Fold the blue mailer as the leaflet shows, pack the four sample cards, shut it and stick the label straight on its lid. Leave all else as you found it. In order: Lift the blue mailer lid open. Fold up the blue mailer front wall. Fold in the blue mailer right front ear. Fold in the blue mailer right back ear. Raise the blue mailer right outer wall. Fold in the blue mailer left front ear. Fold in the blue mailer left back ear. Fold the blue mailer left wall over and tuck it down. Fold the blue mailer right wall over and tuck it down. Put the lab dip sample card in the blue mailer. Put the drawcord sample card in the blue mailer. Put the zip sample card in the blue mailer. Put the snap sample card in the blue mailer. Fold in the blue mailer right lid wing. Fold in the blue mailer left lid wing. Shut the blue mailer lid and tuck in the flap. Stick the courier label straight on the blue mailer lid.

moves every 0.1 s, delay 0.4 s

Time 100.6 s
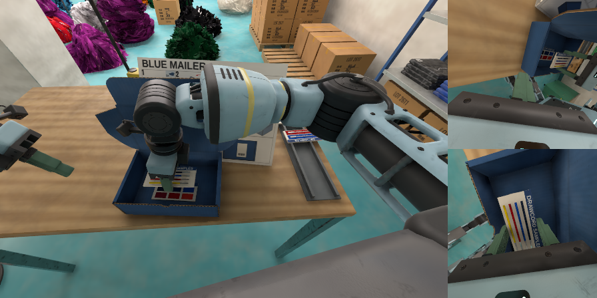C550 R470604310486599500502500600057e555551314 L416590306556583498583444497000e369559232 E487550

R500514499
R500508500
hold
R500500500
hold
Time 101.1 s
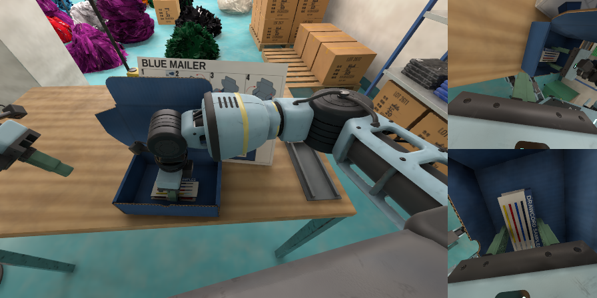C550 R470618310486599500502500600057e555558314 L416589306556583498583444497000e369559232 E487550

R500500500500500500510
hold
hold
hold
R500497500
R500485500
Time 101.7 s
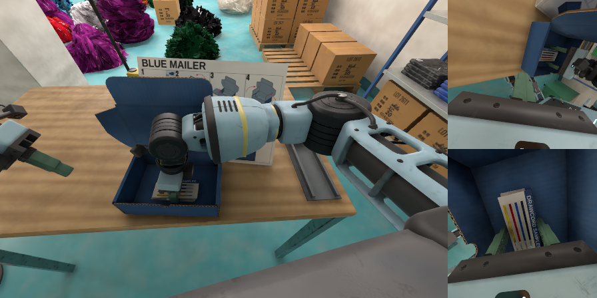C550 R470619310486599500502500600065e555560313 L416589306556583498583444497000e369559232 E487550

R500469500
R501454500
R506447501e505470503
R526459502
R546477504500499500500
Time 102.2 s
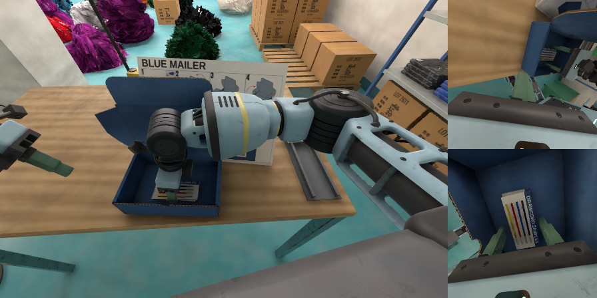C550 R470615310486599500502500600067e555558313 L416589306556583498583444497000e369559232 E487550

R559493505499498499500
R562501505499498499500e561501497
R563504505500498500500e563501491
R563504505500498500500e564502486
R563505504499498499500e563503481
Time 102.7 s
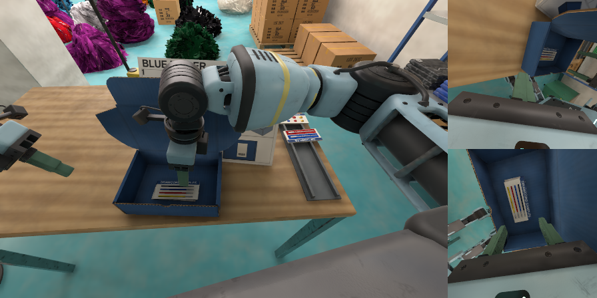C550 R484595311485599501501499600067e566547316 L416590306556583498583444497000e369559232 E487550

R563505504499498499500e559503476
R563503505500498500500e558501470
R563504505500498500500e555501465
R563503504500498499500e551500461
R562503505499498499500e547499458
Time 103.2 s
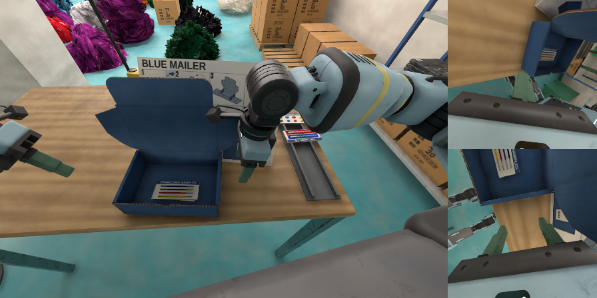C550 R518596313486599500497500600067e599549310 L416590306556583498583444497000e369559232 E487550

R561504508499498500500e541498457
R560505514500498500500
R552506526
R543507540500499499500
R528508551
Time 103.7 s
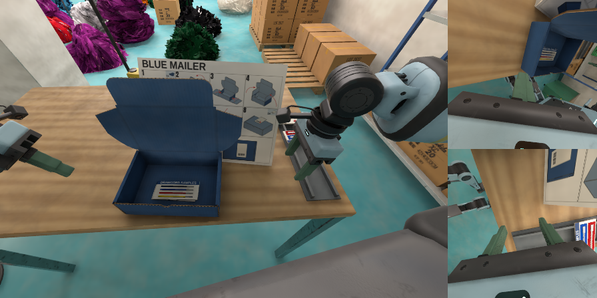C550 R553598317486599499493500600067e629549290 L416590306556583499583444497000e369559232 E487550

R515509558
R507509561e474503533
R504508559e471501533
R502506548501500500500
R501505535
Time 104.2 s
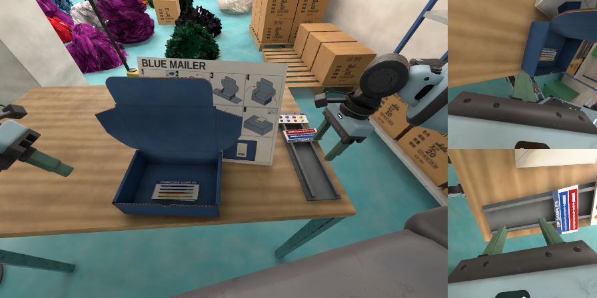C550 R576601336486599498491500600067e638549280 L416589306556583499583444497000e369559232 E487550

R500503519
hold
R498500501
hold
hold
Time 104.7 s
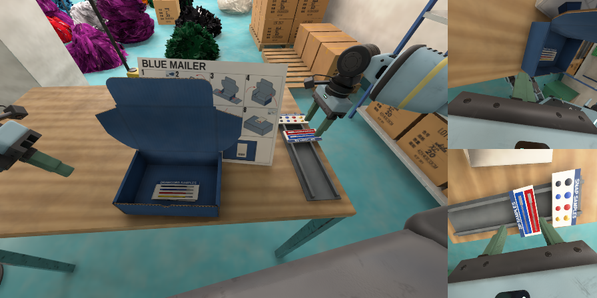C550 R578605361486599498491501600067e625551294 L416590306556583498583444497000e369559232 E487550

hold
R495511501
R492521502500499500500
R492524502
R494521502500499500500
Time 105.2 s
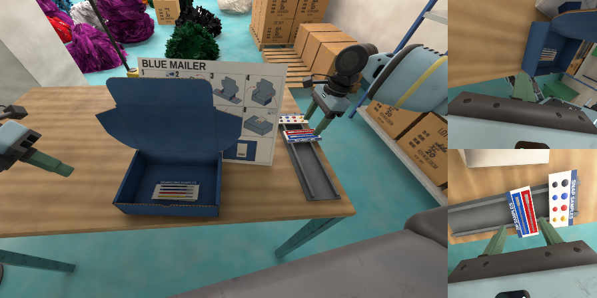C550 R578605362486599499491500600067e624551295 L416590306556583498583444497000e369559232 E487550

R497519500
R499515500
R500508500
R500503500
hold
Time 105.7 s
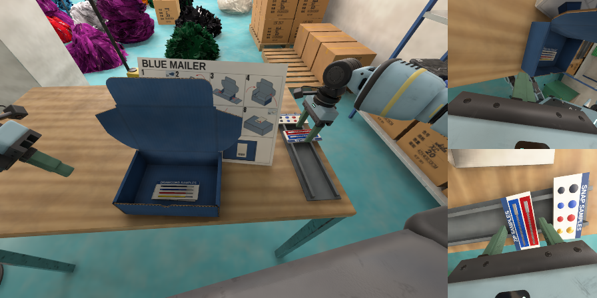C550 R575616363486599498489501599067e621555297 L416590306556583498583444497000e369559232 E487550

hold
R500500500500500500482
hold
hold
hold
R500497500
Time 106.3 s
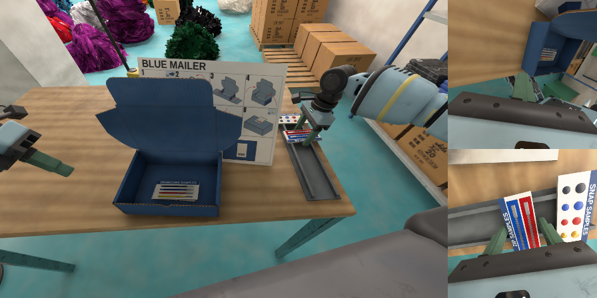C550 R575619363486599498489500599067e621557297 L416590306556583498583444497000e369559232 E487550

R500484500
R500470497e505486498
R500463481e516483488
R500464464e525486478
R500476449e529489472
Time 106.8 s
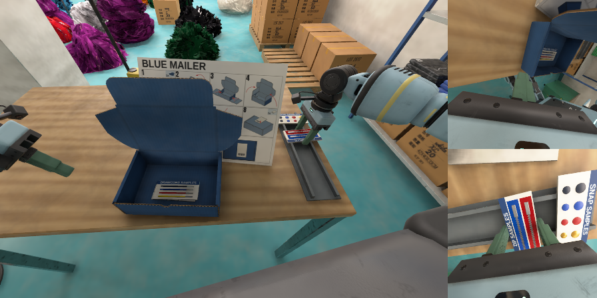C550 R575619363486599498489500599057e621557297 L416590306556583498583444497000e369559232 E487550

R499488440
R494494437
R486494439499500500500
R471495448499501500500
R456496460
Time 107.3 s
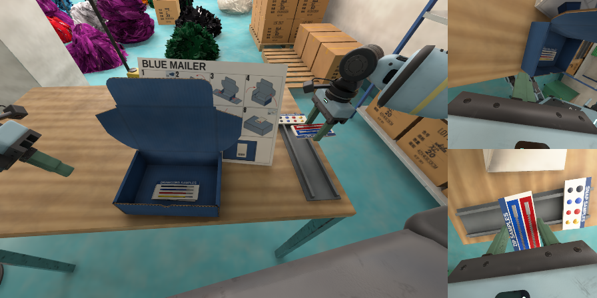C550 R575602349486599499489499599057e630549289 L416590306556583499583444497000e369559232 E487550

R444498475499502500500e475501532
R438499487e464501542
R435499493500502500500e456502545
R436500494500502500500e451502542
R436500494500502500500e447502538
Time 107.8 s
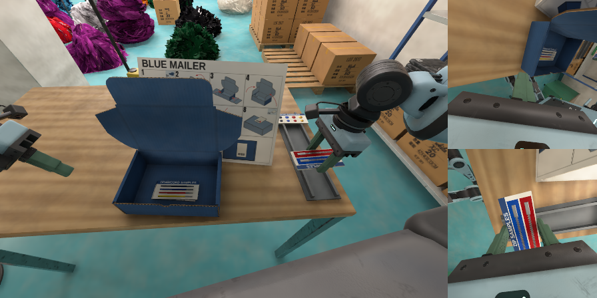C550 R562599320486599499491500600057e637549281 L416589306556583499583444497000e369559232 E487550

R436498495500503501500e443501533
R436499496e440501528
R436499496501502501500e440500522
R436499495501502500500e438499517
R437499494500502500500e437499511
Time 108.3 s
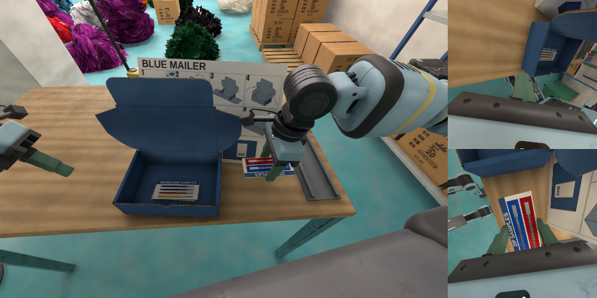C550 R528599314487599499495500600057e611550304 L416590306556583498583444497000e369559232 E487550

R438499495500502501500e440499506
R440498496500502501500e443498501
R451499496500502501500
R465499497
R482500499501501501500
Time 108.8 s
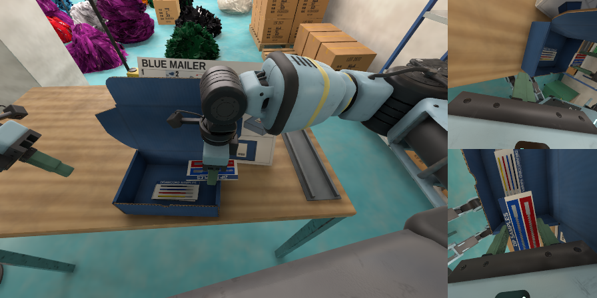C550 R493598311487599499499500600057e577549315 L416590306556583498583444497000e369559232 E487550

hold
R500500501500500500500
R501500501
hold
hold
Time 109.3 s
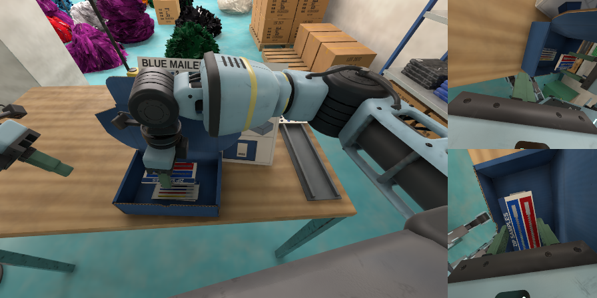C550 R470597309486599500502500600057e555548314 L416589306556583498583444497000e369559232 E487550

hold
R500515500
R500530500
R500537500
R500536500e501516498
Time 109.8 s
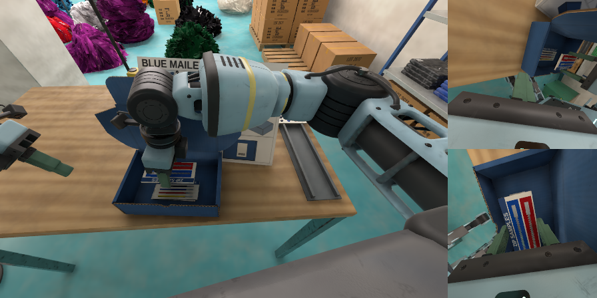C550 R470597309486599500502500600057e555548314 L416589306556583498583444497000e369559232 E487550

R500529500
R500519500
R501510499
R500503500
hold
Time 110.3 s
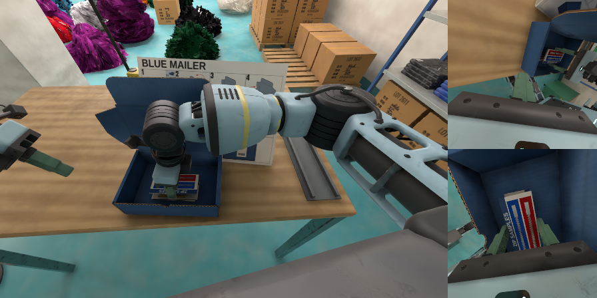C550 R470614310486599500502500600057e555557314 L416590306556583499583444497000e369559232 E487550

R500500500
R500500500500500500510
hold
hold
hold
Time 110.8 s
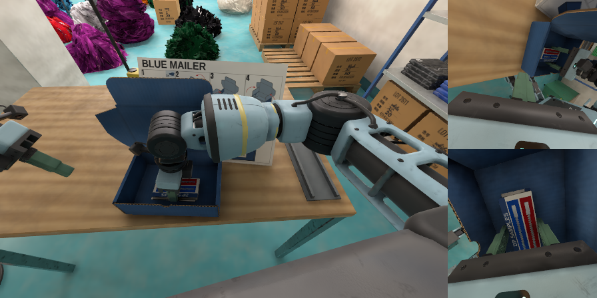C550 R470618310486599500502500600057e555559313 L416590306556583498583444497000e369559232 E487550

R500497500
R500484500
R501468500
R504453500
R511448501e511471504
R532463503e531479505
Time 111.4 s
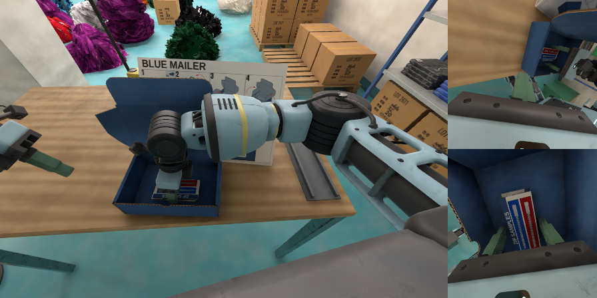C550 R470617310486599500502500600067e555559313 L416590306556583498583444497000e369559232 E487550

R553485505e552492504
R563498506500499500500e562501500
R564502505e564503494
R564504505e564503489
R565505505499499499500e565503483
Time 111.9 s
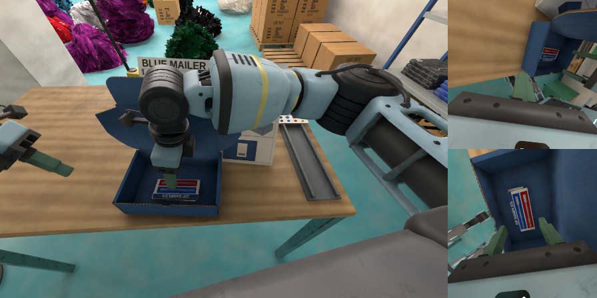C550 R477596310486599501502500600067e562547315 L416589306556583498583444497000e369559232 E487550

R565505505e562503478
R564503505e561501472
R564505505500499500500e559502466
R564504506500499500500e556500461
R564504505e550499458
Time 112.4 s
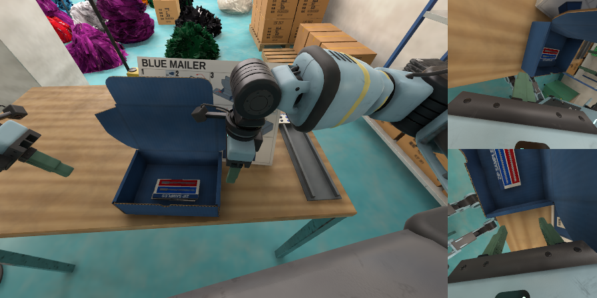C550 R511596313486599500501500600067e596548311 L416590305556583498583444497000e369559232 E487550

R563503507499499499500e543498457
R559504517
R553505530
R539506544
R524506555
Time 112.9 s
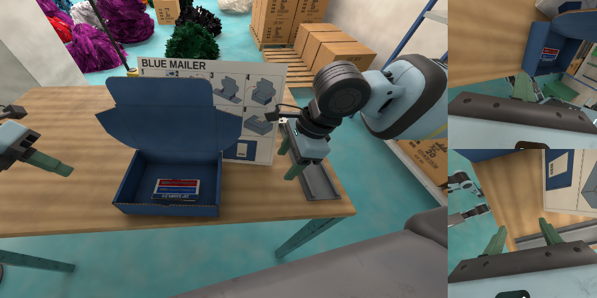C550 R547598316485599500500500600067e628549292 L416589305556583498583444497000e369559232 E487550

R511507562
R503506564501500500500e472502532
R500506563e467500534
R499505562e463501533
R499505556e461502531
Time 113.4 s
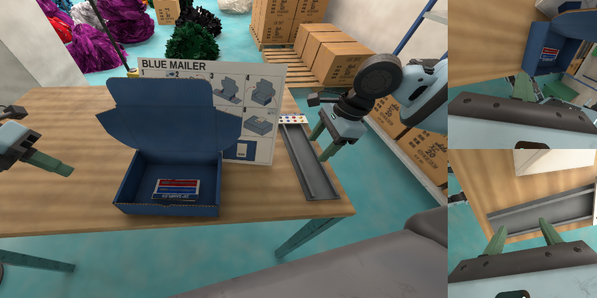C550 R571601335486599499499501600067e635550283 L416590306556583499583444497000e369559232 E487550

R499504550
R499504545
R498503539
R498503532
R498501518
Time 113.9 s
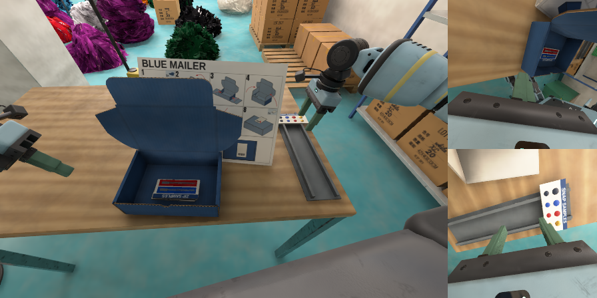C550 R573604368486599499498501600067e617551300 L416590306556583498583444497000e369559232 E487550

R497500506
hold
hold
R499500501
hold
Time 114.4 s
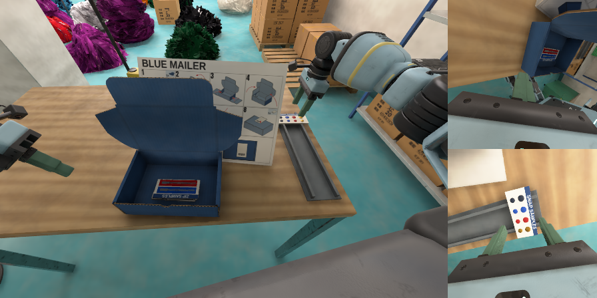C550 R574605386486599499499501600067e597551311 L416590306556583498583444497000e369559232 E487550

hold
R496510500
R493520500
R493524500
R495521500
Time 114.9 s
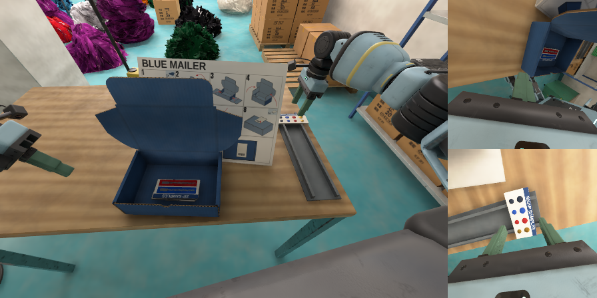C550 R573605386486599500499500600067e597551311 L416590306556583498583444497000e369559232 E487550

R498519500
R500515500
R500509500
hold
hold
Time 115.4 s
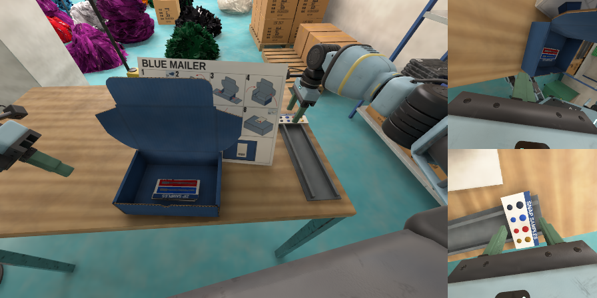C550 R570614386486599500499500600067e595556311 L416590306556583498583444497000e369559232 E487550

hold
R500500500500500500482
hold
hold
hold
R500492500
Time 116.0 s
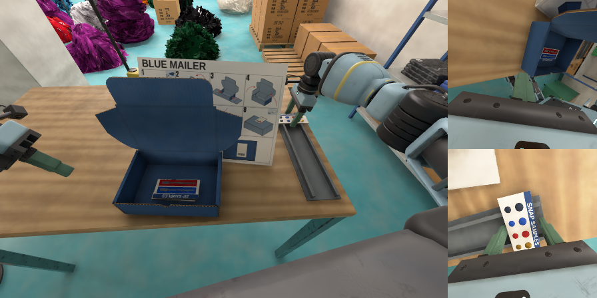C550 R570618386486599500499500600067e594558311 L416590306556583498583444497000e369559232 E487550

R500478500
R500469493e516483497
R500469481
R502472471
R502481462
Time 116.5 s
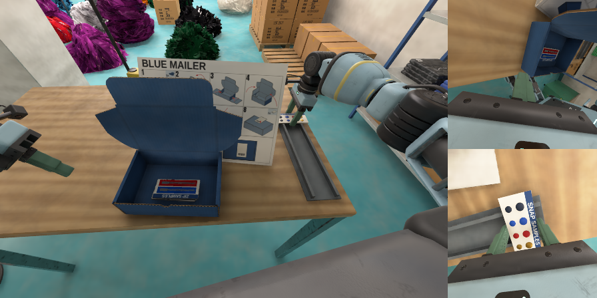C550 R570617386486599500499500600057e594557311 L416590306556583498583444497000e369559232 E487550

R501492455
R501497450
R501496445e538496471
R502496440e536494469
R502496437e534495466
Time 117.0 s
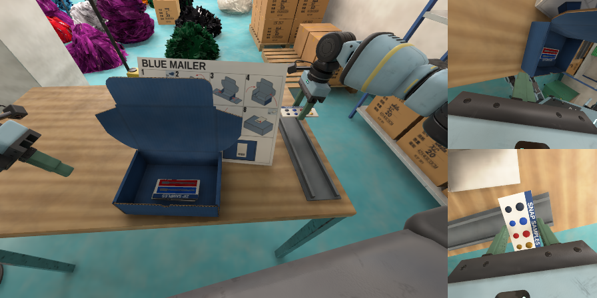C550 R570603375486599501499499600057e611551304 L416590306556583498583444497000e369559232 E487550

R498496437
R491496440
R481497445
R465497455
R451498468499501500500
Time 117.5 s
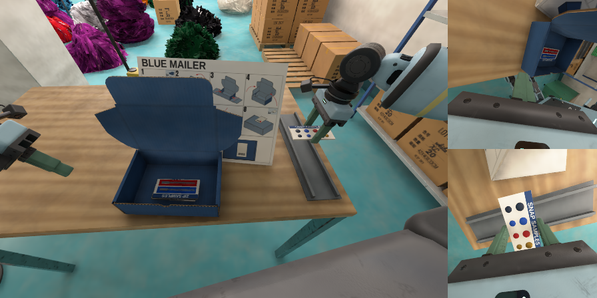C550 R571600344486599501499499600057e632549287 L416589305556583498583444497000e369559232 E487550

R443499482e469501537
R439499491e460500542
R438499495
R439499495
R439499495500501500500
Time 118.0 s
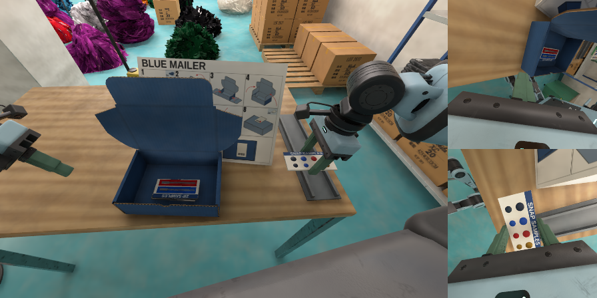C550 R557599318486599501499499600057e634549285 L416589306556583498583444497000e369559232 E487550

R439499495e443499529
R439499495e441497524
R439499495e441498518
R439499494500501501500e440500513
R439499495e440499508
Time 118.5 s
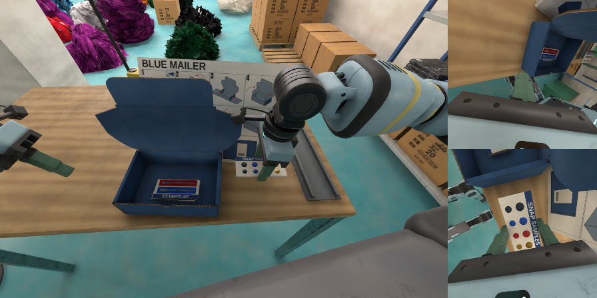C550 R523599314487599500500500600057e607551306 L416590306556583498583444497000e369559232 E487550

R440500495
R446498496
R458499496
R472499498501501501500
R487500500
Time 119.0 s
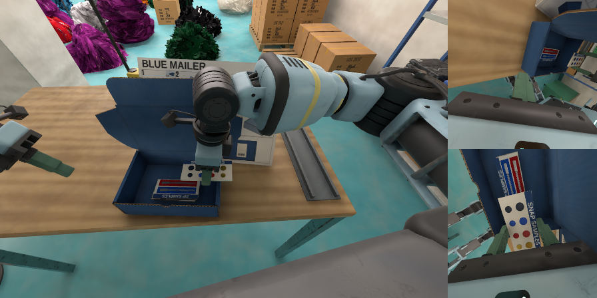C550 R486598311487599500501501600057e567550316 L416590306556583498583444497000e369559232 E487550

hold
hold
hold
hold
R500513500
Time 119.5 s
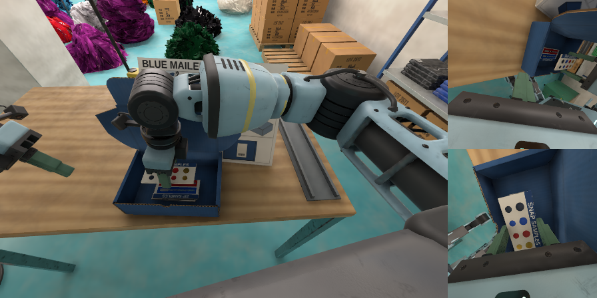C550 R470598310486599500502500600057e555550314 L416590306556583498583444497000e369559232 E487550

R500528500
R500534500e500515499
R500532500
R500526500
R501518500
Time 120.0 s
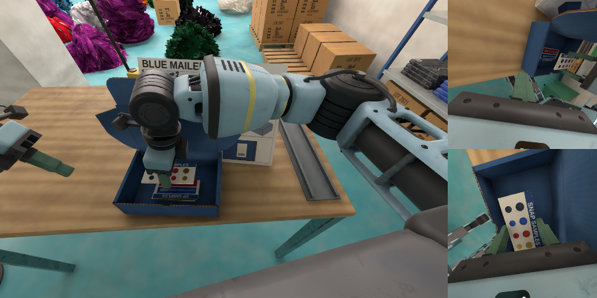C550 R470600310486599500502500600057e555551314 L416590306556583498583444497000e369559232 E487550

R500509500
R500503500
hold
hold
R500500500500500500510
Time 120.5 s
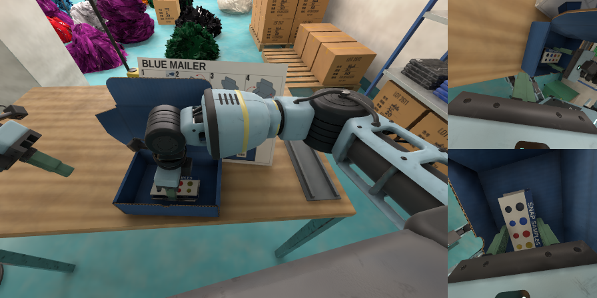C550 R470616310486599500502500600057e555559313 L416590306556583498583444497000e369559232 E487550

hold
hold
hold
R500494500
R500483500
R500472500
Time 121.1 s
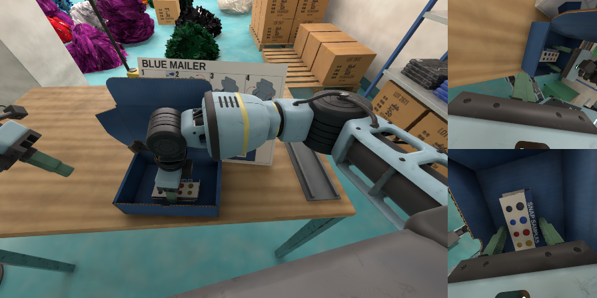C550 R470616310486599500502500600067e555559313 L416590306556583498583444497000e369559232 E487550

R500462500
R500460500500500500460e499476502
R500465500500500500460
R500477500500500499460 L496503507501498502540
R500490500500500499460 L490508521503496506540
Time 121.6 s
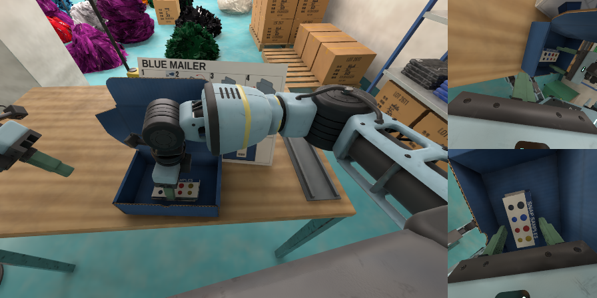C550 R470609310486599500502500600067e555556314 L416590306556583498583444497000e369559232 E487550

R500499501499500500467 L484514535506493510540
L478517545508490513540
R500500500500500500500 L477517545508489513540e509498520
L481513537507491511540
L488508524505495508538
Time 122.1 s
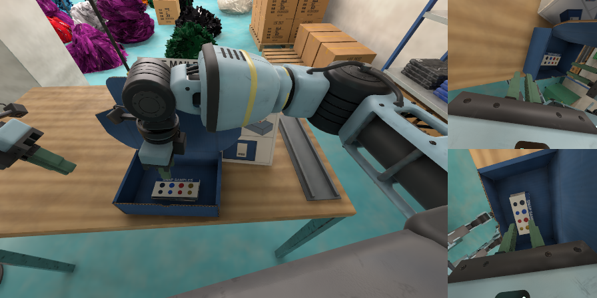C550 R470594309486599501502500600018e554547315 L414591310553585502585447499019e370559234 E487550

L495504510
L498501502501499501500
L499500500
hold
B496500498
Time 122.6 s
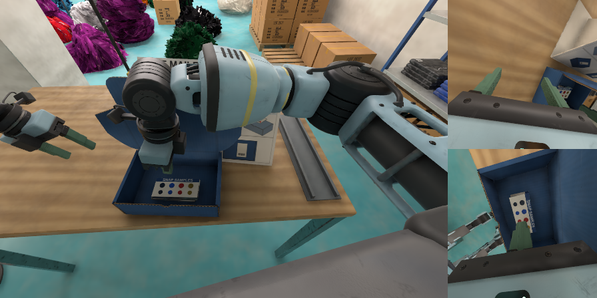C550 R470594309486599500502500600000e554547314 L404599330533593519594465507098e375559244 E487550

B485498493
B469496486
B456495480
B448495476
B449495477
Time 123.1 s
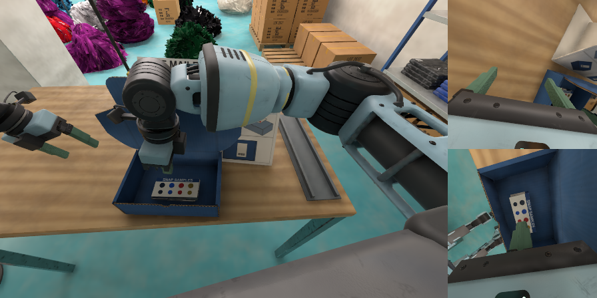C551 R470594309486599500502500600000e556547312 L404599330533593520594466508100e375559242 E487550

B456495480
B469496485
B485498492
hold
hold
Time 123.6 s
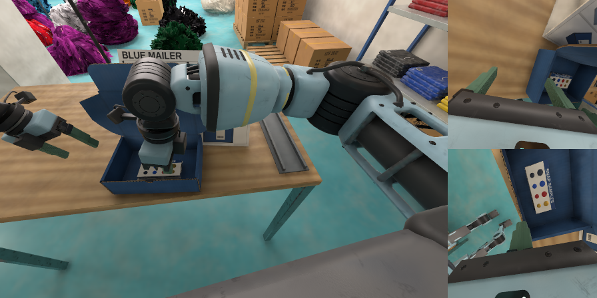C550 R470594310486599500502500600000e554547315 L404598330532592520594466507100e374560244 E487550

hold
hold
hold
hold
hold
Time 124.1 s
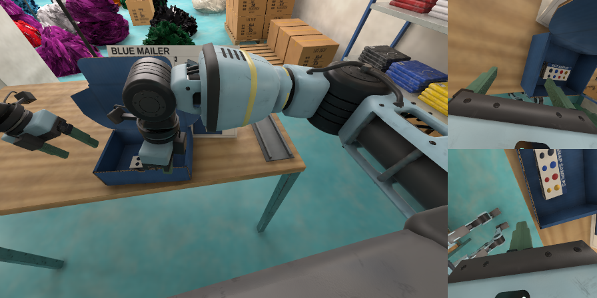C551 R470594309486599500502500600000e555547314 L404599330532593520594466508100e375559243 E487550

R508499505496510502500
R517498510491521505500
R521498514489526507500
R520498514489526506500
R519498513489526506500
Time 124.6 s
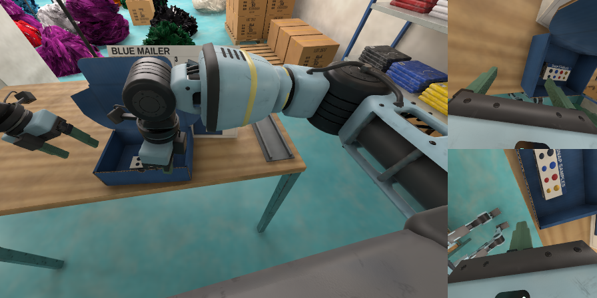C550 R470594309486599500502500600000e554547314 L404599330532592520594466508100e374559243 E487550

R519497513489527506500e535508498
R521498514489527506500e535506497
R520497515489526506500
R520498515489526506500
R520497515489527507500
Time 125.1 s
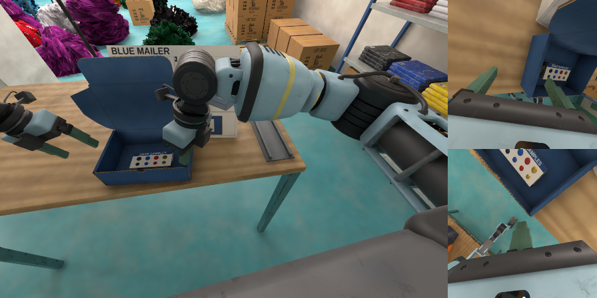C550 R480593316473596491545521587000e571553315 L404599330532592520594466507100e374560243 E487550

R520497516489527506500
R520497516490526506500
R519498515490524506500
R517498513491521505500e525501490
R510499507495513503500
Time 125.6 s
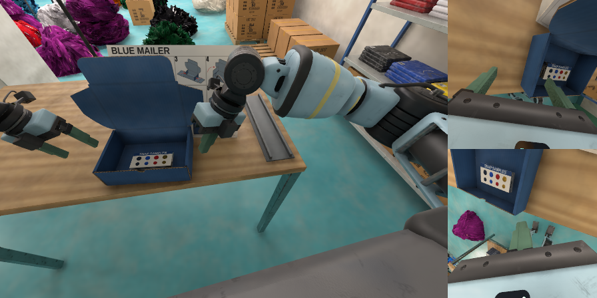C550 R491591324456589489576543548000e589557312 L404598330532592520594466507100e374559243 E487550

hold
hold
R499500501500500500500
hold
hold
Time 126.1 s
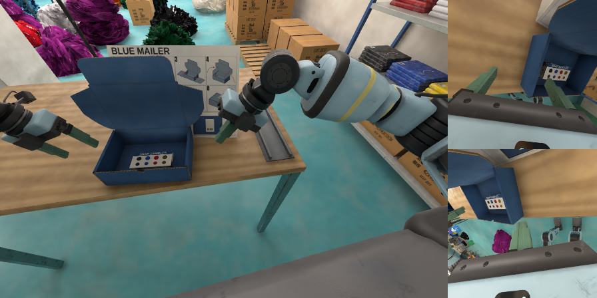C550 R500590331444583495583556507000e602559308 L404599330532592520594466507100e374559243 E487550

R498499514501512502500 L500510497
R497499528502524505500 L500521494
R497499534502529506500 L500524495
R497499536503530506500 L500520498
R497499538503531506500 L500518500
